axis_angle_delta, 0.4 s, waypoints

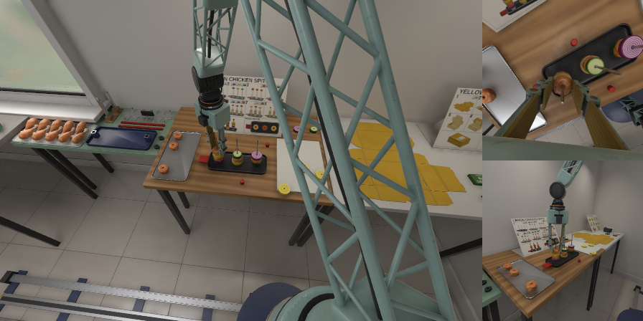R 662 393 112, 0 0 -100, -59 -81 0, 46. Camera 55 218 787, 62 7 -78, 11 -99 0

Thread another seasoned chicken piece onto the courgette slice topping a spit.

position: 0.0 0.0 0.0; rotation: 0.69 -0.71 -0.11 0.3; gripper: 6.5
